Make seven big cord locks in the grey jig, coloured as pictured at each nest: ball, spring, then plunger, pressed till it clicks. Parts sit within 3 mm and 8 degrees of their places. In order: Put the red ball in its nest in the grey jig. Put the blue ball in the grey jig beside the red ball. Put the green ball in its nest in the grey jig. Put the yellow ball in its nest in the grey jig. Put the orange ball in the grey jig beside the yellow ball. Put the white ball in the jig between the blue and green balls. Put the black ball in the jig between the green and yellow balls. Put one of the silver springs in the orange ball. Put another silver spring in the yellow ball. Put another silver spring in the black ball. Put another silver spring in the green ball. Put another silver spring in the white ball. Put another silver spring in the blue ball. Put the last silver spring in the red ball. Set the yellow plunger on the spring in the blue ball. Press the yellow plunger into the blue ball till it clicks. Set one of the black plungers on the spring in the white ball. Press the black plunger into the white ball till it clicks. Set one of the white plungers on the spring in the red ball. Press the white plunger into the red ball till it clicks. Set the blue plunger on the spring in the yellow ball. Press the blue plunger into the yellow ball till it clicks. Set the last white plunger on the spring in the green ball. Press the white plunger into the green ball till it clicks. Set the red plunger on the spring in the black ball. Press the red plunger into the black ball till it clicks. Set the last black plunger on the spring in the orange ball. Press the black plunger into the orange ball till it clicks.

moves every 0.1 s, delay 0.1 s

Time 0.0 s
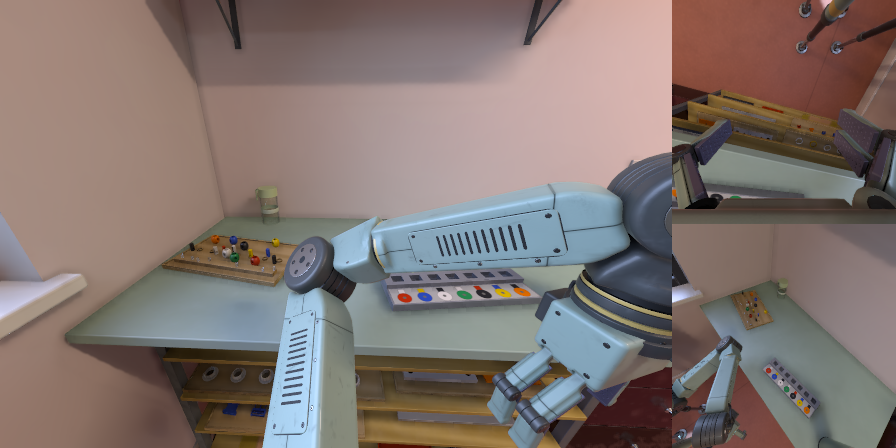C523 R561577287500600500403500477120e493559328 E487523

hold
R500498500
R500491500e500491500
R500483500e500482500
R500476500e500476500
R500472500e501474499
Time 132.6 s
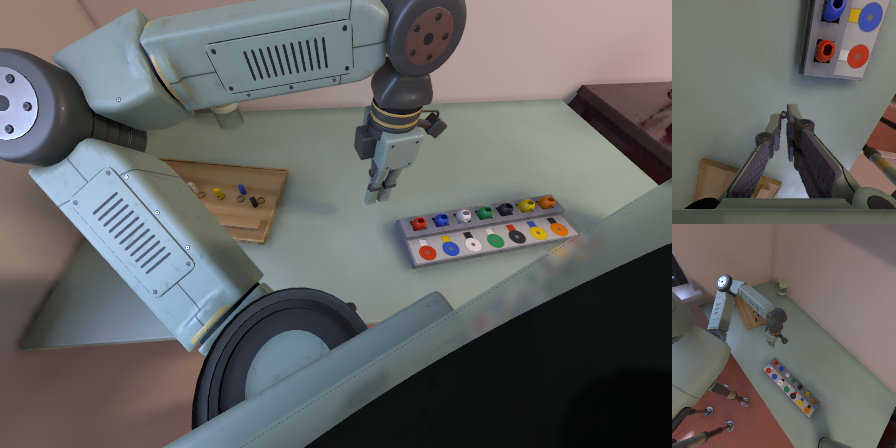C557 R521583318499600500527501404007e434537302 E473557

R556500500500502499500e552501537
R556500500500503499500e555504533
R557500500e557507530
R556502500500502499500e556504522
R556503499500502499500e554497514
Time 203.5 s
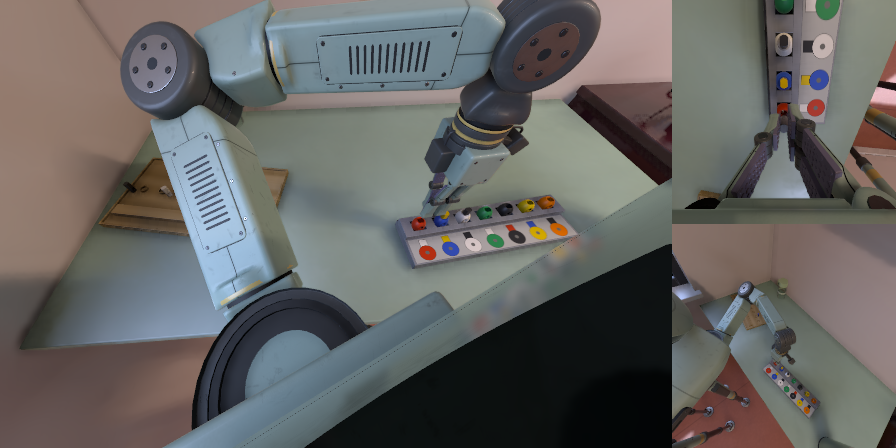C557 R544584311500600500519500402009e455537318 E473557

hold
R500507500
R500513500
R499513500
R499509500
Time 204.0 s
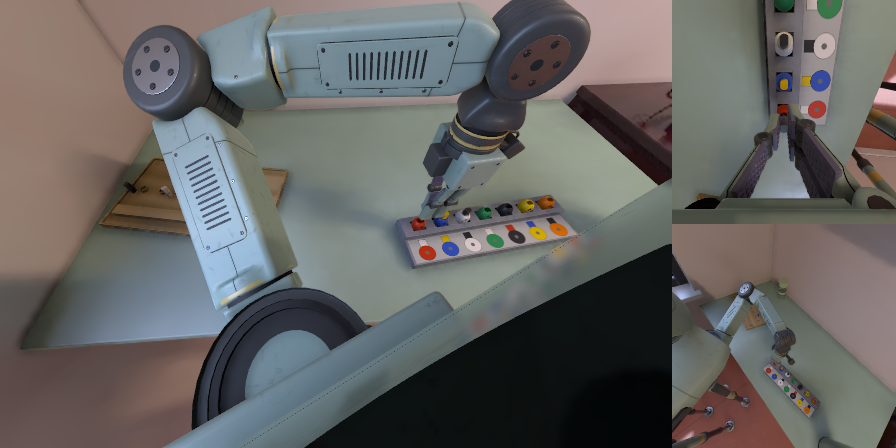C557 R544587311500600500518500402009e455538319 E473557

R500508500
R500507500
R500507500
R500506500
hold
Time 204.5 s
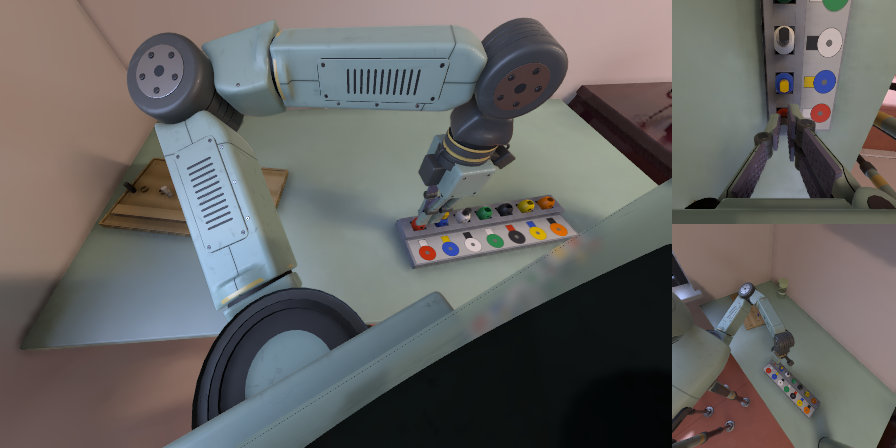C557 R544591311500600500518500402009e454540319 E473557

hold
R500502500500499500510
R500501500500500500507
hold
hold
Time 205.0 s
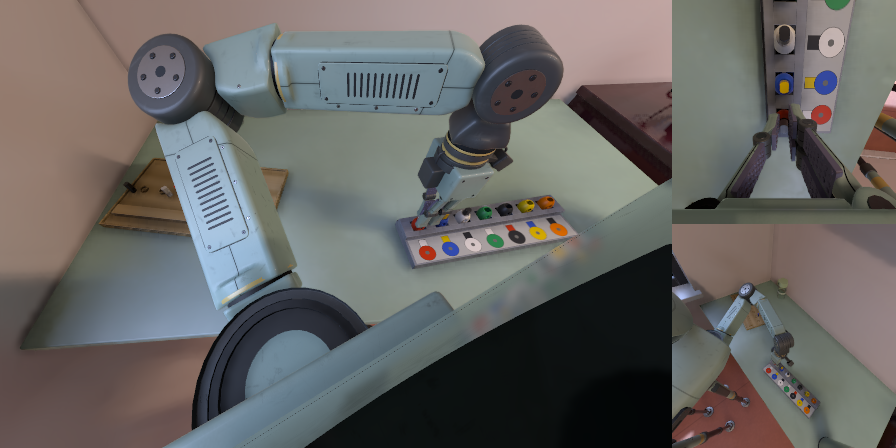C557 R544592311500600500519500402014e454540319 E473557

hold
R500496500
R499492500
R495491499
R492493498
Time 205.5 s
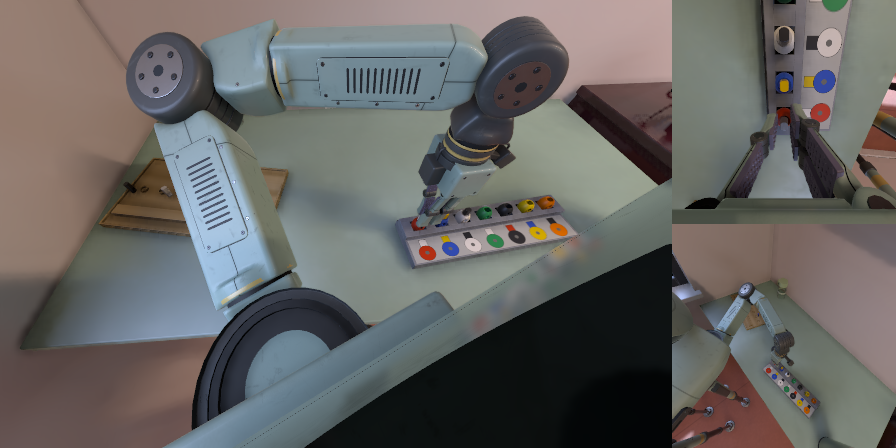C557 R543590311500600500518500402016e454540319 E473557

R494496499
hold
R500500500
hold
R500500500500500500484
R500500500
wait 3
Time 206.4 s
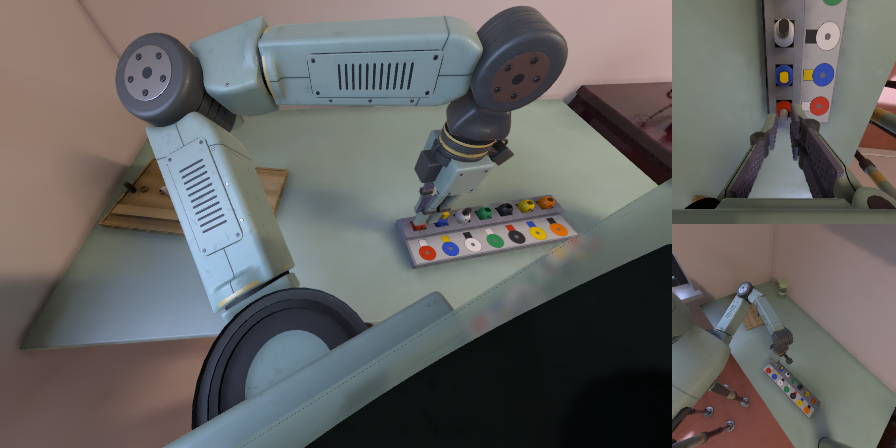C557 R541588310500600500518500402016e452539318 E473557

hold
hold
hold
R500501500
R500504500
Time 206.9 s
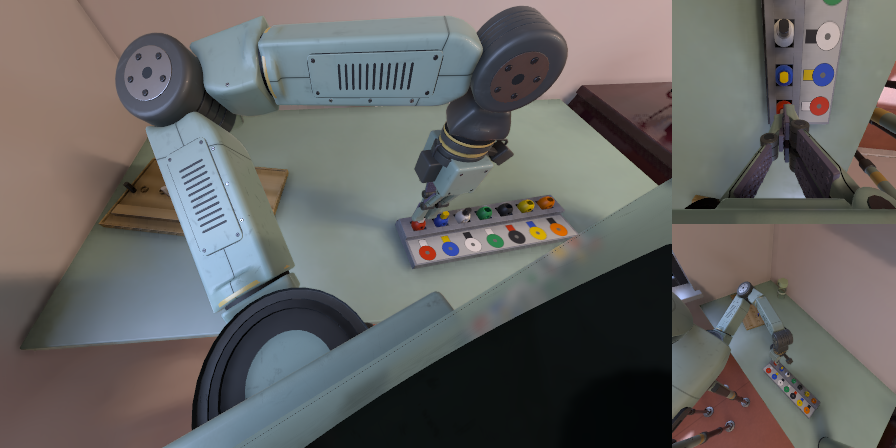C557 R541588310500600500518500402000e452539318 E473557

R500507500
R500510500
R499514500
R499517500
R499519500
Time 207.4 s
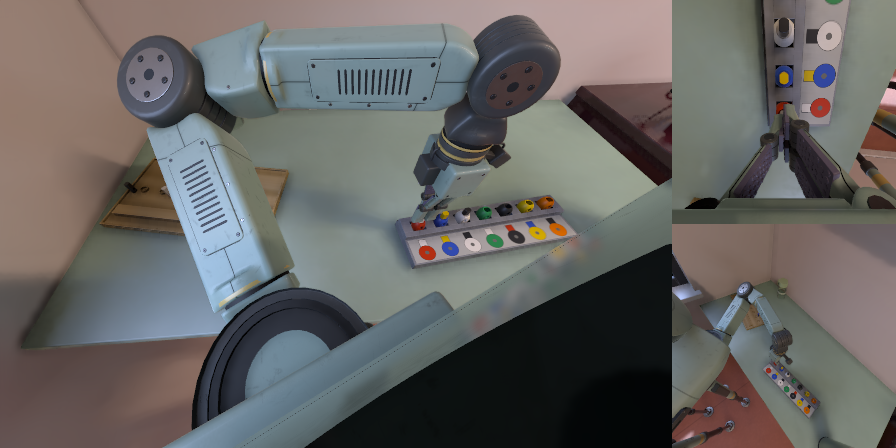C557 R541590311501600500519500402000e452540318 E473557

R499520500
hold
R499513500
R499506500
R499499501
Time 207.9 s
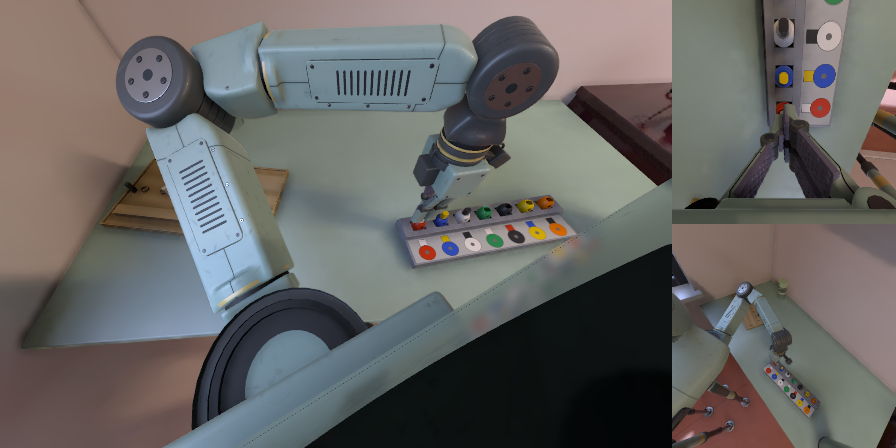C557 R541590311501600501519500402000e452540318 E473557

R499493500
R500492500
hold
R500499500
hold
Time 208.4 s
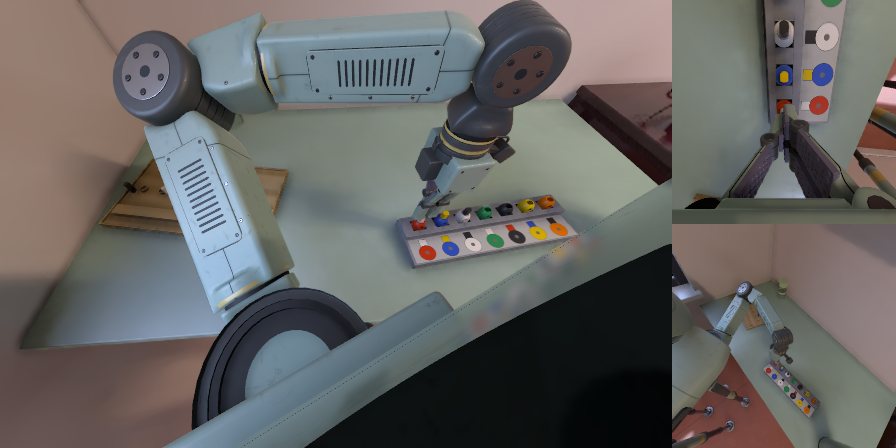C557 R541587310500600500518500402000e452539318 E473557

R499499500500500500518
R495496501500501500500
R488493503500504500500
R476491507500506500500
R465492510500508500500
R456495513500509500500
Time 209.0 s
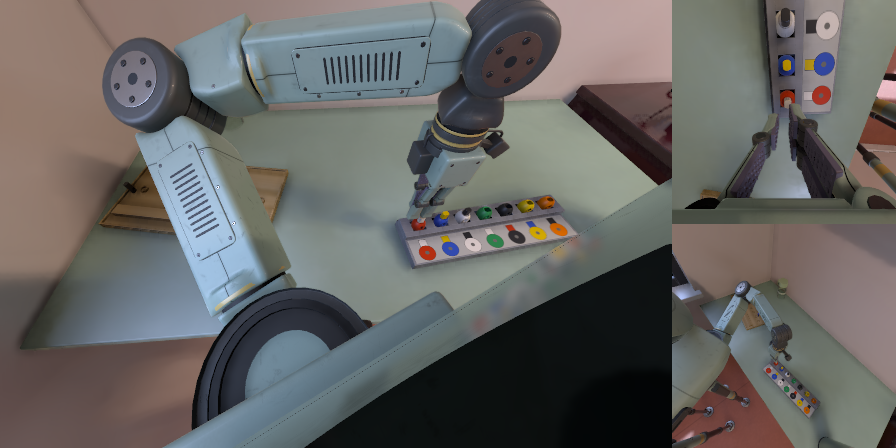C557 R536585312500600500514500401017e447541316 E473557

R451498514500510500500e458514472
R447500515500510501500e455505461
R447500514500509501500e459501457
R447500515500509501500e463500454
R449500515500510501500e468499454
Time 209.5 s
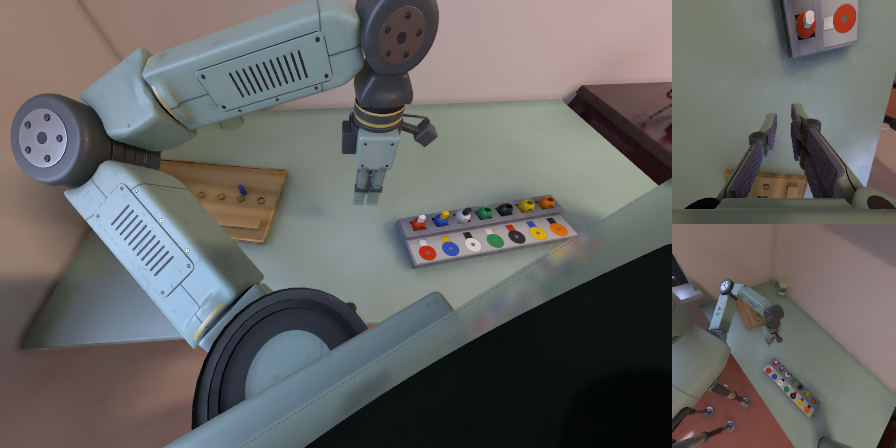C557 R510583319500600500497500400018e425547300 E473557

R447500515501510501500e473499454
R446500514501510501500e477498454
R447501514500509500500e482496455
R447500515500509500500e486498461
R449500515500510501500e490498467
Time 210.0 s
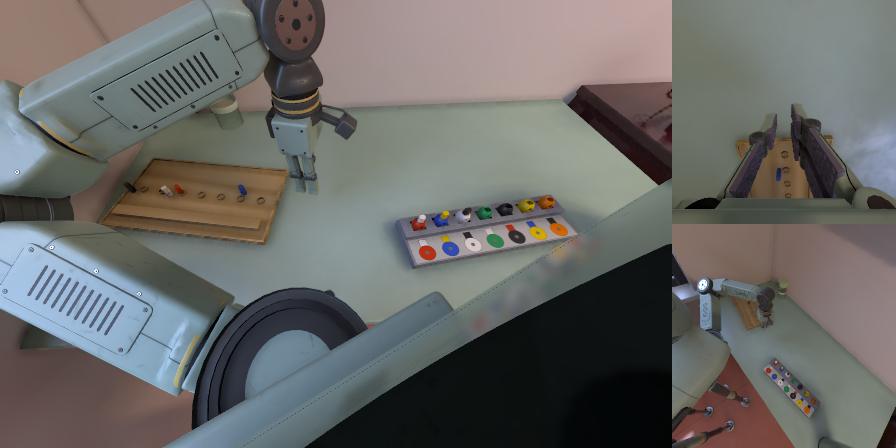C557 R483583326501600500480500402018e412547276 E473557

R448501515500510501500e492499471
R448504515500510501500e493504477
R448508515501510501500e495501478
R452515514501510501500e495505482
R459519512501509501500e495510488
